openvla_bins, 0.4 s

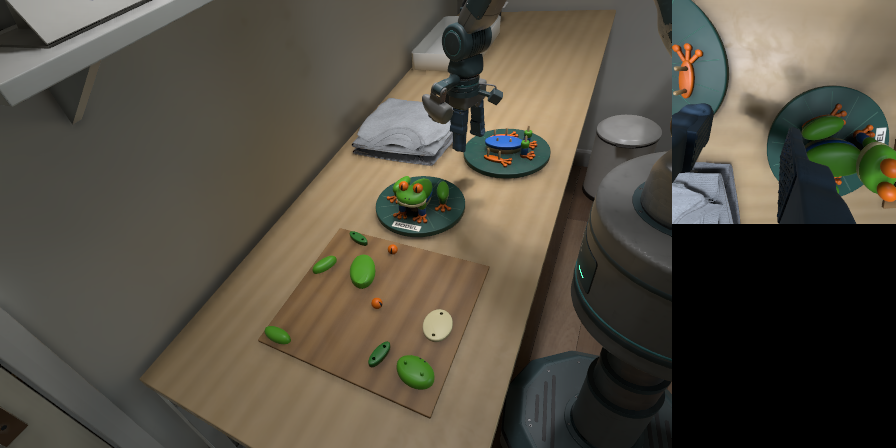R 303 -192 1039, 13 77 62, -73 50 -47, 62. Base. Camera 748, -18 -73 -66

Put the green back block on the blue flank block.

70 167 100 136 155 153 176 128 128 128
